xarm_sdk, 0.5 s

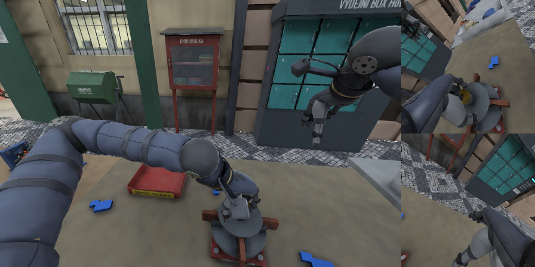R 595 -128 1141, 0 0 -100, 100 0 0, 96, tips 15 -12 123, 21 106 124, 4 106 125, -13 107 122, -28 104 102. L 406 23 975, 0 0 -100, -70 72 0, 36, tips 15 -12 124, 19 -81 126, 6 -43 75, -10 -40 66, -22 -39 59. Base. Camera 133 29 1343, 83 30 -48, 34 -94 0
right.set_servo_cartesian([595.4, -127.7, 1141.5, 179.9, -0.1, 90.0])
right.set_gripper_position(850)
right.move_thumb(14.9, -12.0, 123.1)
right.move_index(21.1, 105.6, 124.2)
right.move_middle(3.9, 106.3, 125.3)
right.move_ring(-12.6, 106.7, 121.6)
right.move_little(-28.2, 104.4, 102.2)
left.set_servo_cartesian([405.7, 22.7, 974.5, 179.9, -0.2, -135.7])
left.set_gripper_position(315)
left.move_thumb(15.0, -11.6, 124.5)
left.move_index(19.4, -81.0, 125.6)
left.move_middle(6.2, -43.2, 74.5)
left.move_ring(-9.9, -40.1, 66.2)
left.move_little(-21.6, -38.9, 59.4)
base.move(0.0, 0.0, 0.0)

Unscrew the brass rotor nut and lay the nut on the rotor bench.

right.set_servo_cartesian([597.5, -125.3, 1140.2, 180.0, 0.0, 90.0])
left.set_servo_cartesian([420.6, 57.9, 974.6, 180.0, 0.0, -134.8])
left.set_gripper_position(329)
left.move_thumb(15.1, -11.5, 124.4)
left.move_index(13.4, -83.3, 125.4)
left.move_middle(6.2, -43.3, 74.6)
left.move_ring(-10.0, -40.3, 65.6)
left.move_little(-21.3, -38.8, 59.4)
base.move(0.5, 0.0, 0.1)
